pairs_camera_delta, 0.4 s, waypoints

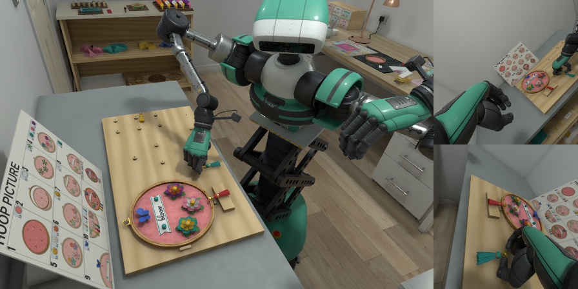R -52 81 978, -6 79 61, -24 58 -78, 9, tips 18 29 107, 18 64 108, 7 44 74, -10 40 66, -21 39 59. L 270 6 584, -31 76 56, 94 17 29, 12, tips 15 -33 125, 21 -60 125, 4 -60 126, -12 -61 122, -28 -63 109. Base. Camera 1504, 6 -79 -61

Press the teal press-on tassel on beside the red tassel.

R: position x=+0 y=+0 z=+0 grip=-8 thumb thumb_x=+0 thumb_y=+5 thumb_z=+0 index index_x=+1 index_y=-5 index_z=+0 middle middle_x=+0 middle_y=+0 middle_z=+0 ring ring_x=+0 ring_y=+0 ring_z=+0 little little_x=+0 little_y=+0 little_z=+0 | L: position x=+0 y=+0 z=+0 grip=+1 thumb thumb_x=+0 thumb_y=+0 thumb_z=+0 index index_x=+0 index_y=+0 index_z=+0 middle middle_x=+0 middle_y=+0 middle_z=+0 ring ring_x=+0 ring_y=+0 ring_z=+0 little little_x=+0 little_y=+0 little_z=+0 | base forward=+0 left=+0 turn_left=+0.0
